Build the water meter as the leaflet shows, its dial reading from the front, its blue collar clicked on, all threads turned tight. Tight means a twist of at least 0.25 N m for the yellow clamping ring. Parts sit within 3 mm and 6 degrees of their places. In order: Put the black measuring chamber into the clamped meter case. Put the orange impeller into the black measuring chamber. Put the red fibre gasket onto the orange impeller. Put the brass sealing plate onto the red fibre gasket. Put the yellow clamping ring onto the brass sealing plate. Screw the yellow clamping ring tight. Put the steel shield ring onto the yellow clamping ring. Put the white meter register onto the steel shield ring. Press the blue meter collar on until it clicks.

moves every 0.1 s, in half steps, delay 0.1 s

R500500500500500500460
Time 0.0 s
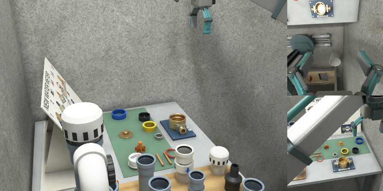C524 R547563523500600500472500596096e564515508

R492508499500500500460
R480522498500500500460
R459544494500500500460
R438566491500500500460
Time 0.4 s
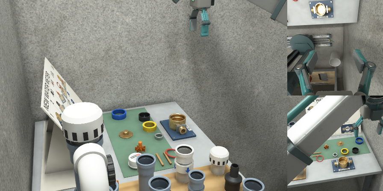C524 R545566523500600500472500596067e562518507

R422584486500500500460
R411596485500500500460
R405602484500500500460
R403604486500500500460
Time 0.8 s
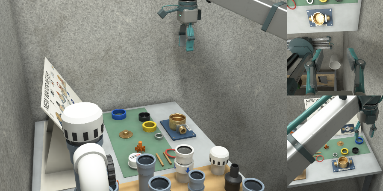C524 R532580521500600500472500596056e550530506

R403604486
R405604484501500502460
R405604484501498502463
R407606483
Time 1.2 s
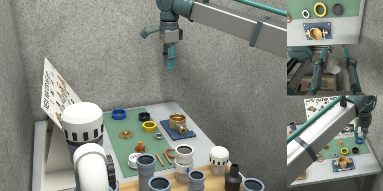C524 R518595519501600500472500596025e539541505

R411604485
R420598487498500501500
R432590489
R443582490
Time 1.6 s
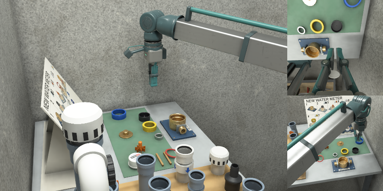C524 R503613516500600500471500596005e523559503

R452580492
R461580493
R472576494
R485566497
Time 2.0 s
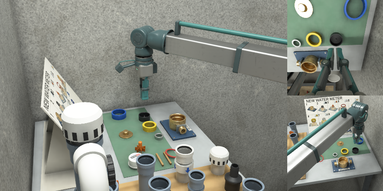C524 R496626515500600500471500596005e517570502

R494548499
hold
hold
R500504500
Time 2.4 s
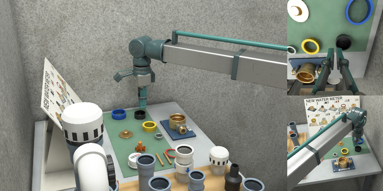C524 R495632515500600500471500596005e516575502

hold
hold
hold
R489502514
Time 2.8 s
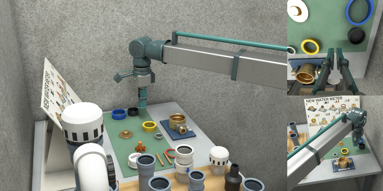C524 R495632515500600500471500596005e516576502

R477504532
R460510553
R452514565
R457524558
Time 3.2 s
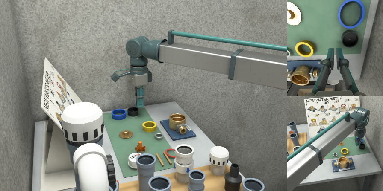C524 R490633521500600500471500596005e511577508

R467532542
R482538522
R492538509
R498536504
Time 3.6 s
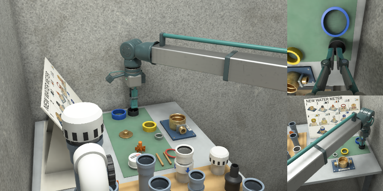C524 R486639527500600500471500596005e507582513

R500530503
R500520500
R500510500500500500512
hold
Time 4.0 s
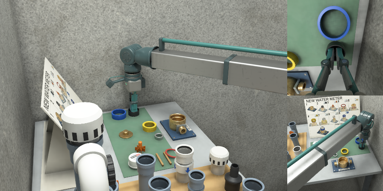C524 R486642527500600500471500596005e507585513

hold
hold
hold
hold
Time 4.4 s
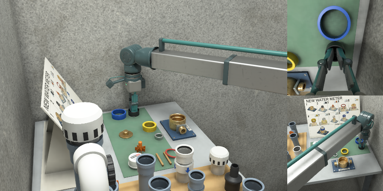C524 R486643527500600500471500596015e507585513

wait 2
R500484500
R500464500
R502436499
R506418495
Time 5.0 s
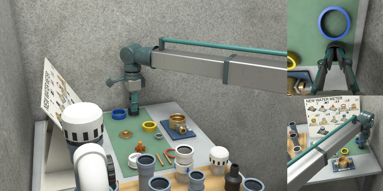C524 R486641527500600500471500596015e507583513

R519412485
R536420471
R563442451
R584466435
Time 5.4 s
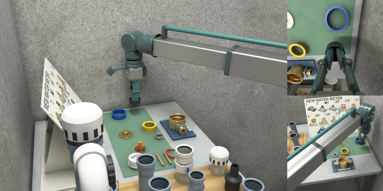C524 R489626524500600500471500596015e512570510

R600484424
R605494417
R609500415
R607502416
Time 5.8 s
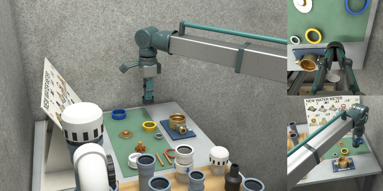C524 R505623512500600500471500596015e528568497

R599502422
R587502432
R567504449
R548510464
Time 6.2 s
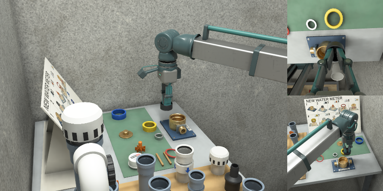C524 R520624500500600500471500596015e543569486

R529516479
R514522489
R506518495
hold
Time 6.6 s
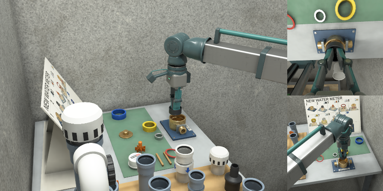C524 R525626496500600500471500596015e547571483

hold
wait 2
R501502502
R507502502
R511504504
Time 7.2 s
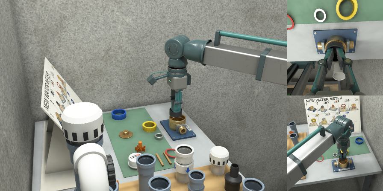C524 R526627496500600500471500596015e547571483

R512504506
R509508505
R505510503
R503514500
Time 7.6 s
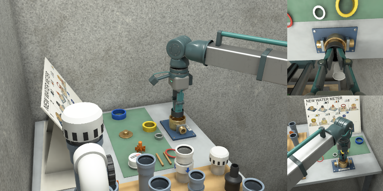C524 R527628497500600500471500596015e549573484

R500514500
R500516500
R500516500
R500516500
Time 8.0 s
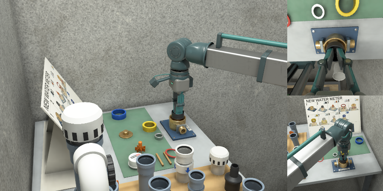C524 R527630497500600500471500596015e549575484

R500516500
R500516500
R500516500
R500514500
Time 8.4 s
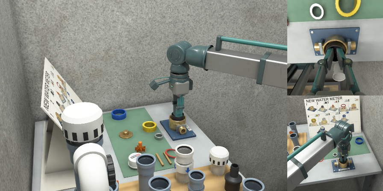C524 R527633497500600500471500596015e549577484

R500514500
R500514500
R500516500
R500516500
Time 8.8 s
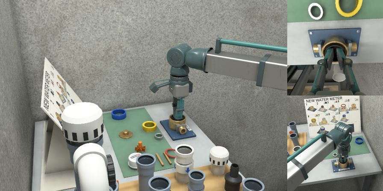C524 R528635497500600500471500596015e549579484

R500516500
R500516500
R500516500
R500512500
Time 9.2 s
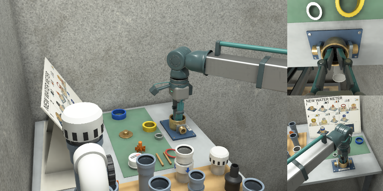C524 R527638497500600500471500596015e549581484

hold
hold
hold
R500500500500500500492
hold
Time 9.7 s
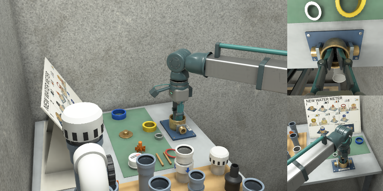C524 R527639497500600500471500596015e549582484

hold
R500500500500500500495
hold
hold
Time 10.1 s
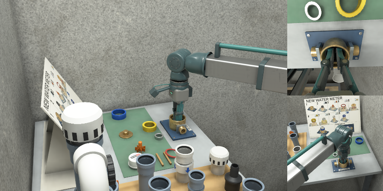C524 R527639497500600500471500596005e549582484

R500484500
R499466498
R491446489
R478440476500500500523
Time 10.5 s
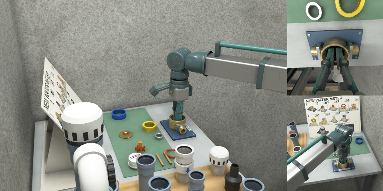C524 R527636497500600500471500596005e548578484

R454454455
R433472436
R417492420
R409500409
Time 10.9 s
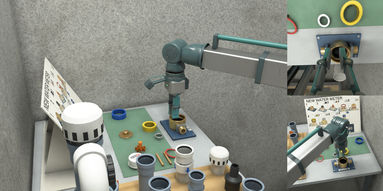C524 R522629492500600500471500596025e543573479

R405504405
R405506405
R407506408
R414506416
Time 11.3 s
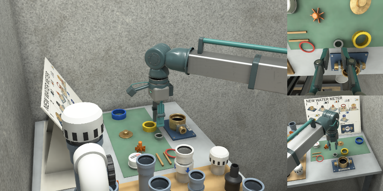C524 R505630475500600500471500596028e526574464

R429504431
R447504448
R469502468
hold
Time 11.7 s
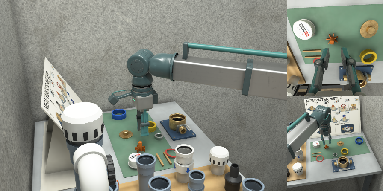C524 R494630464500600500471500596028e517574455

hold
hold
hold
R501516502
R501530502
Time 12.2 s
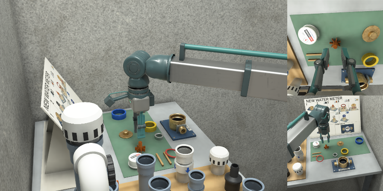C524 R493630463500600500471500596028e517575455

R503540500
R503540500
R501534502
R500530500
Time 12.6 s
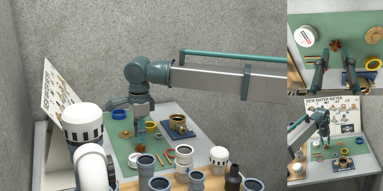C524 R493636463500600500471500596028e517580455

R500520500
hold
R500504500
R500502500500500500481
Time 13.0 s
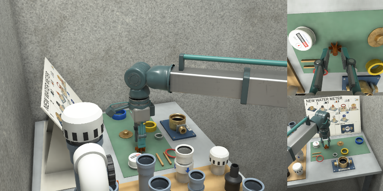C524 R493640463500600500471500596028e517582455

hold
hold
hold
hold
